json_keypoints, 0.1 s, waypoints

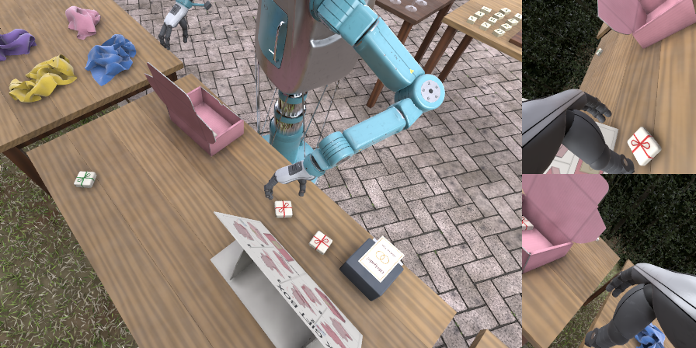R 413 -265 940, 13 6 -99, 89 43 14, 72, tips 15 3 124, 21 90 126, 4 91 125. L 279 495 890, 4 13 -99, -93 36 1, 76, tips 15 -1 125, 21 -92 126, 4 -93 125. Base. Camera 552 868 1669, -25 -49 -83, -92 38 4
{"right": {"points": [397.5, -272.7, 1058.3, 371.7, -284.9, 932.9, 454.2, -245.4, 946.1], "thumb": [14.8, 3.1, 124.4], "index": [21.3, 90.2, 125.5], "middle": [3.9, 90.8, 125.5]}, "left": {"points": [273.8, 479.0, 1008.8, 234.1, 512.0, 890.2, 324.1, 477.5, 889.7], "thumb": [15.2, -1.0, 124.7], "index": [21.0, -92.3, 125.7], "middle": [3.8, -92.5, 125.4]}, "base": [0.0, 0.0, 0.000]}

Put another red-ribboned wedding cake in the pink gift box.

{"right": {"points": [397.9, -271.9, 1058.5, 371.7, -285.3, 933.4, 453.8, -244.7, 946.0], "thumb": [14.9, 3.1, 124.4], "index": [21.2, 90.4, 125.5], "middle": [3.9, 90.3, 125.2]}, "left": {"points": [273.4, 479.8, 993.7, 234.3, 512.9, 875.1, 323.9, 477.8, 874.7], "thumb": [15.2, -0.9, 124.7], "index": [20.9, -92.5, 125.7], "middle": [3.9, -92.7, 125.4]}, "base": [-0.5, -0.1, 0.000]}
